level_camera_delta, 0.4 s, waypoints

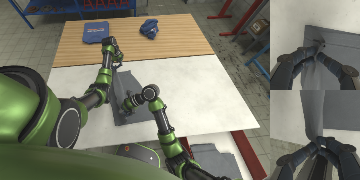R -57 673 226, -28 96 -8, 92 29 24, 0, tips 0 -4 144, 12 10 146, -12 8 146. L -163 743 629, -29 95 -7, 93 30 21, 1, tips 0 11 145, 12 -6 147, -12 -7 146. Base. Head 20 60. Camera 1664, 0 87 49, 100 0 0

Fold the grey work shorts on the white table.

R499500499500500500500t500529480i500475487m500475487 L499500499500500500499t500470481i500526485m500524487 B540442526
